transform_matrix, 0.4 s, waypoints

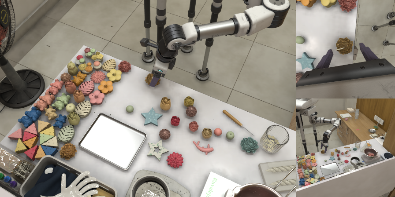R 572 -338 791, -14 -23 -96, -87 50 0, 84. Camera 1210 -548 1681, -51 14 -85, 30 95 -2
matrix: -0.482 -0.865 -0.139 0.572 -0.834 0.502 -0.231 -0.338 0.270 0.005 -0.963 0.791; gripper: 0.084

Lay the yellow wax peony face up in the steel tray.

matrix: -0.468 -0.873 -0.134 0.572 -0.841 0.487 -0.234 -0.339 0.270 0.003 -0.963 0.789; gripper: 0.079
